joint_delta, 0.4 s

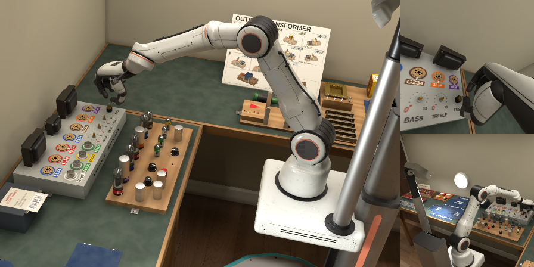R joints 15 33 88 -44 25 37, 781 -225 100, 6 -12 -99, 87 -47 11, 5, tips 24 48 154, 25 86 157, 9 62 99, -14 57 87, -30 56 79. Torso joints 516. Base. Camera 232 1339 1152, 10 -81 -58, -98 -19 9

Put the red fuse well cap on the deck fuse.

R500494494517513475499t500500500i500500500m499500506r500499506l500500505 B500500500
